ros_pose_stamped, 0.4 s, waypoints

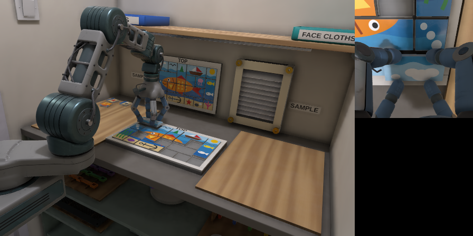R 582 -109 51, 0 0 -100, 73 68 0, 56, tips 0 -38 156, 38 0 156, 0 37 156, -36 0 156. Base. Camera -266 -631 455, 84 40 -37, 45 -89 6
pose: {position: {x: 0.5822, y: -0.1087, z: 0.0511}, orientation: {x: -0.397, y: -0.918, z: 0.000, w: 0.001}}
gripper: {position: 0.0559}
thumb: {thumb_x: 0.0000, thumb_y: -0.0381, thumb_z: 0.1561}
index: {index_x: 0.0377, index_y: 0.0000, index_z: 0.1562}
middle: {middle_x: 0.0000, middle_y: 0.0369, middle_z: 0.1564}
ring: {ring_x: -0.0365, ring_y: 0.0000, ring_z: 0.1563}
base: {forward: 0.0000, left: 0.0000, turn_left: 0.000}

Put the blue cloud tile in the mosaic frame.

pose: {position: {x: 0.5817, y: -0.1087, z: 0.0477}, orientation: {x: -0.397, y: -0.918, z: 0.001, w: 0.000}}
gripper: {position: 0.0412}
thumb: {thumb_x: 0.0000, thumb_y: -0.0257, thumb_z: 0.1523}
index: {index_x: 0.0162, index_y: 0.0000, index_z: 0.1486}
middle: {middle_x: 0.0000, middle_y: 0.0155, middle_z: 0.1487}
ring: {ring_x: -0.0161, ring_y: 0.0000, ring_z: 0.1488}
